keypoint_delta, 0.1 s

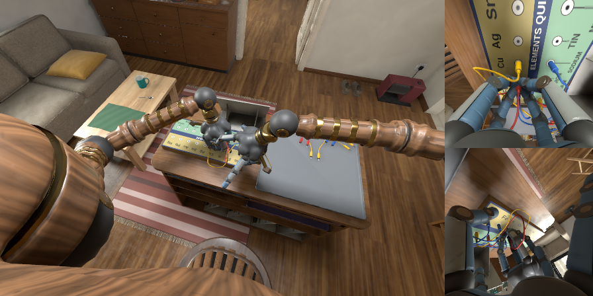R 44 661 407, -48 86 15, -82 -51 26, 119, tips 0 -70 179, 146 0 158, 0 69 179, -146 0 158. L -4 741 502, 21 98 -8, -44 16 88, 6, tips 0 12 178, 13 0 178, 1 -13 178, -12 1 178. Base. Camera 812, 0 83 55, 100 0 0

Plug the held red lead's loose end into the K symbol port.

R500495499503502500496497502t500500500i501500500m500500500r500500500 L499505499504499495499501505t500478485i468500476m499532476r531499477 B500500500
